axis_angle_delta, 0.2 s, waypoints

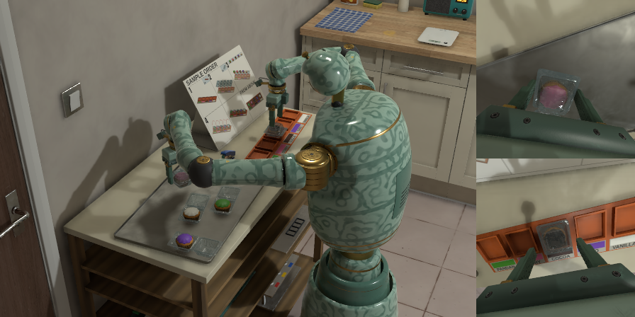R 454 -315 81, 0 1 -100, 7 -100 -1, 79. L 589 186 65, 1 -1 -100, -46 -89 0, 74. Base. Camera -431 1733 1275, 39 -76 -53, -89 -45 -1

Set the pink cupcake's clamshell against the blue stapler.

right position: 0.0 0.0 0.0; rotation: -0.86 0.42 0.30 0.4
left position: -3.7 -8.7 -0.1; rotation: 0.01 0.00 -1.00 37.6; gripper: 7.1
base: 0.0 0.0 0.0
